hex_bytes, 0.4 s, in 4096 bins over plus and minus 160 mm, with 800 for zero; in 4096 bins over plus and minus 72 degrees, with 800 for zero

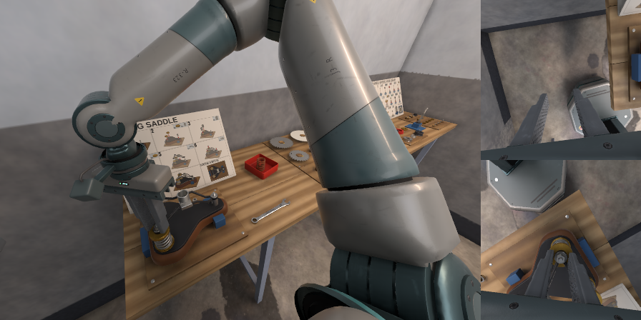R -196 355 245, 0 100 0, -98 1 18, 26. L -467 304 154, 0 100 0, 86 0 51, 44. Base. Head -38 35. Camera 488, 0 57 82, 100 0 0

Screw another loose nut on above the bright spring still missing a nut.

7568066FF8057FF725CC4800800800800800800A77800800800800800
